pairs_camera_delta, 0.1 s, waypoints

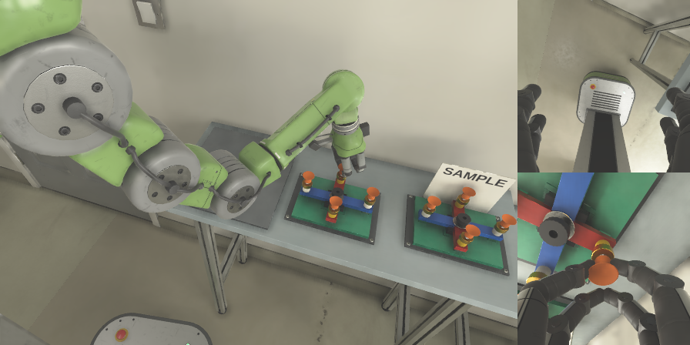R 236 -14 863, 26 61 75, -19 -73 66, 11, tips 18 -14 145, 18 13 145, -18 4 146, -18 -5 146. L -433 -107 843, -1 67 74, 100 -1 2, 126, tips 18 74 147, 18 -74 147, -18 -74 147, -18 74 147. Base. Camera 721, 0 -67 -74

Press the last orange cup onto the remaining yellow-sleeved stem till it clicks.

R: position x=+0 y=-1 z=-1 rotation rx=+0.0 ry=+0.1 rz=-0.1 grip=-10 thumb thumb_x=+0 thumb_y=+25 thumb_z=-14 index index_x=+0 index_y=-35 index_z=-21 middle middle_x=+0 middle_y=-36 middle_z=-27 ring ring_x=+0 ring_y=+36 ring_z=-26 | L: position x=-1 y=+0 z=-1 rotation rx=-0.1 ry=+0.5 rz=+0.0 | base forward=+1 left=+0 turn_left=+0.0
